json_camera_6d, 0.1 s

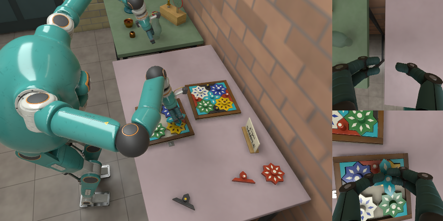R 50 24 1065, 37 63 69, 25 65 -72, 7, tips 0 -14 130, 12 7 129, -12 14 132. L -71 -373 1311, 27 45 85, 24 82 -51, 30, tips 0 24 129, 12 -23 131, -12 -23 130. Camera 1742, 1 -63 -77
{"right": {"position": [0.050, 0.024, 1.065], "rotation": [0.898, -0.433, -0.083, 0.246, 0.648, -0.720], "gripper": 0.007, "thumb": [0.000, -0.014, 0.130], "index": [0.012, 0.007, 0.129], "middle": [-0.012, 0.014, 0.132]}, "left": {"position": [-0.071, -0.373, 1.311], "rotation": [0.934, -0.340, -0.113, 0.238, 0.824, -0.513], "gripper": 0.030, "thumb": [0.000, 0.024, 0.129], "index": [0.012, -0.023, 0.131], "middle": [-0.012, -0.023, 0.130]}}

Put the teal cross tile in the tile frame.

{"right": {"position": [0.012, 0.021, 1.079], "rotation": [0.927, -0.348, -0.141, 0.139, 0.665, -0.733], "gripper": 0.000, "thumb": [0.000, -0.009, 0.127], "index": [0.012, 0.007, 0.129], "middle": [-0.012, 0.006, 0.128]}, "left": {"position": [-0.071, -0.374, 1.311], "rotation": [0.934, -0.340, -0.113, 0.238, 0.824, -0.513], "gripper": 0.030, "thumb": [0.000, 0.024, 0.129], "index": [0.012, -0.022, 0.130], "middle": [-0.012, -0.023, 0.130]}}
